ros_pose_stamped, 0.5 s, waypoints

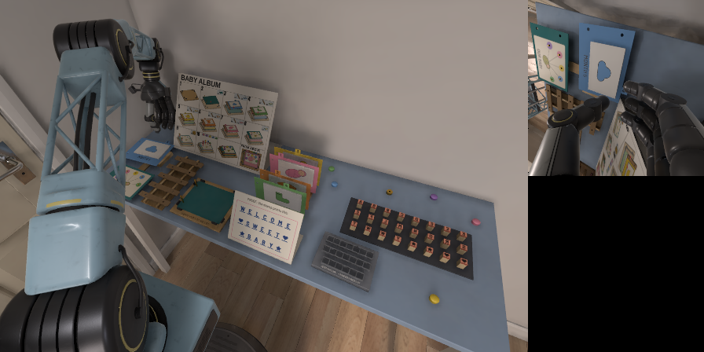R 744 447 899, -32 -7 -95, 94 12 -33, 26, tips 0 -23 176, 30 21 178, 0 26 178, -30 20 178. Base. Camera 51 -281 1540, 63 26 -73, 34 -94 -4
pose: {position: {x: 0.7444, y: 0.4474, z: 0.8993}, orientation: {x: -0.650, y: -0.742, z: 0.133, w: 0.099}}
gripper: {position: 0.0257}
thumb: {thumb_x: 0.0000, thumb_y: -0.0233, thumb_z: 0.1757}
index: {index_x: 0.0303, index_y: 0.0208, index_z: 0.1778}
middle: {middle_x: 0.0000, middle_y: 0.0257, middle_z: 0.1785}
ring: {ring_x: -0.0303, ring_y: 0.0203, ring_z: 0.1775}
base: {forward: 0.0000, left: 0.0000, turn_left: 0.000}

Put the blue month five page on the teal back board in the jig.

pose: {position: {x: 0.7165, y: 0.4576, z: 0.9095}, orientation: {x: -0.342, y: -0.936, z: 0.065, w: 0.041}}
gripper: {position: 0.0637}
thumb: {thumb_x: 0.0000, thumb_y: -0.0453, thumb_z: 0.1763}
index: {index_x: 0.0303, index_y: 0.0437, index_z: 0.1784}
middle: {middle_x: 0.0000, middle_y: 0.0443, middle_z: 0.1782}
ring: {ring_x: -0.0303, ring_y: 0.0439, ring_z: 0.1780}
base: {forward: -0.0002, left: 0.0000, turn_left: 0.000}
